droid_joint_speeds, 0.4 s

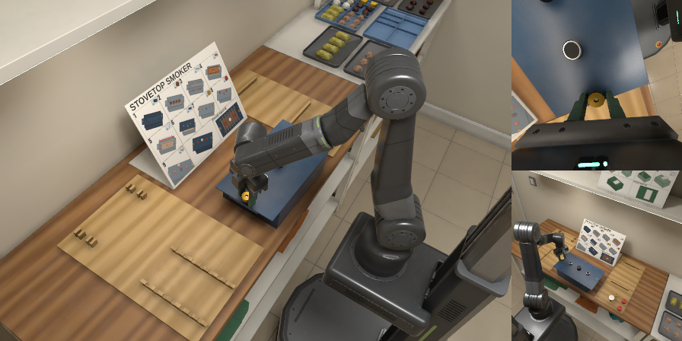R joints -26 26 101 0 53 136, 448 119 105, 0 -1 -100, -94 33 0, 36. Torso joints 396. Base. Camera 95 743 1036, 31 -58 -75, -84 -54 7

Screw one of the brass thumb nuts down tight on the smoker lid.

[0.01, 0.00, -0.01, 0.01, 0.00, -2.11, 0.67, 0.000, 0.000, 0.000, 0.000]
